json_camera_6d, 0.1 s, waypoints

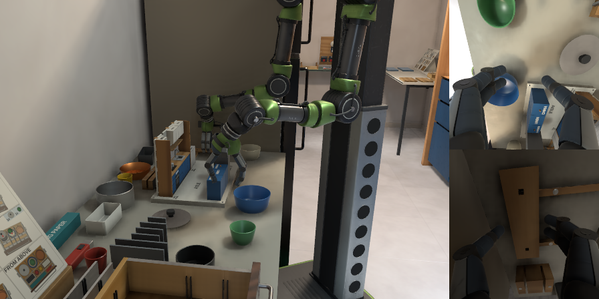R -81 -9 1930, 0 95 30, -17 30 -94, 65, tips 0 -42 145, 12 41 146, -12 41 147. L 5 94 1249, 0 95 32, -99 -5 16, 58, tips 0 38 145, 12 -37 147, -12 -37 147. Base. Camera 640, 0 -95 -32
{"right": {"position": [-0.081, -0.009, 1.930], "rotation": [0.986, 0.049, -0.159, -0.166, 0.300, -0.939], "gripper": 0.065, "thumb": [0.000, -0.042, 0.145], "index": [0.012, 0.041, 0.146], "middle": [-0.012, 0.041, 0.147]}, "left": {"position": [0.005, 0.094, 1.249], "rotation": [-0.163, 0.315, -0.935, -0.987, -0.050, 0.156], "gripper": 0.058, "thumb": [0.000, 0.038, 0.145], "index": [0.012, -0.037, 0.147], "middle": [-0.012, -0.037, 0.147]}, "base": [0.000, 0.000, 0.000]}

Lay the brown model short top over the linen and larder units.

{"right": {"position": [-0.081, 0.000, 1.932], "rotation": [0.986, 0.051, -0.159, -0.167, 0.300, -0.939], "gripper": 0.065, "thumb": [0.000, -0.042, 0.145], "index": [0.012, 0.041, 0.146], "middle": [-0.012, 0.041, 0.147]}, "left": {"position": [0.005, 0.094, 1.248], "rotation": [-0.163, 0.316, -0.935, -0.987, -0.050, 0.156], "gripper": 0.059, "thumb": [0.000, 0.038, 0.145], "index": [0.012, -0.037, 0.147], "middle": [-0.012, -0.038, 0.147]}, "base": [0.000, 0.000, 0.000]}
